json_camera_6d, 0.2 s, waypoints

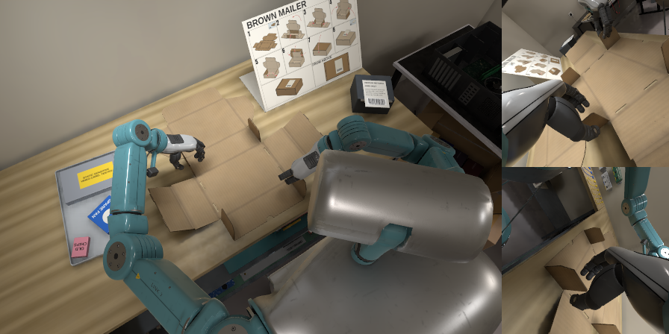R 129 19 955, -18 19 97, -85 46 -24, 43, tips 15 17 125, 21 74 126, 4 75 125. L -181 -14 980, 1 50 87, -85 46 -25, 42, tips 15 -21 124, 21 -79 126, 4 -76 125. Base. Camera 913, -1 -49 -87
{"right": {"position": [0.129, 0.019, 0.955], "rotation": [0.494, 0.866, -0.079, -0.852, 0.464, -0.245], "gripper": 0.043, "thumb": [0.015, 0.017, 0.125], "index": [0.021, 0.074, 0.126], "middle": [0.004, 0.075, 0.125]}, "left": {"position": [-0.181, -0.014, 0.980], "rotation": [0.526, 0.734, -0.430, -0.850, 0.462, -0.251], "gripper": 0.042, "thumb": [0.015, -0.021, 0.124], "index": [0.021, -0.079, 0.126], "middle": [0.004, -0.076, 0.125]}, "base": [0.000, 0.000, 0.000]}

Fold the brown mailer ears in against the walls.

{"right": {"position": [0.128, 0.019, 0.957], "rotation": [0.499, 0.864, -0.072, -0.848, 0.469, -0.247], "gripper": 0.037, "thumb": [0.015, 0.020, 0.125], "index": [0.021, 0.070, 0.126], "middle": [0.004, 0.071, 0.125]}, "left": {"position": [-0.181, -0.014, 0.982], "rotation": [0.526, 0.734, -0.430, -0.850, 0.462, -0.251], "gripper": 0.036, "thumb": [0.015, -0.022, 0.124], "index": [0.021, -0.071, 0.125], "middle": [0.004, -0.072, 0.125]}, "base": [0.000, 0.000, 0.000]}
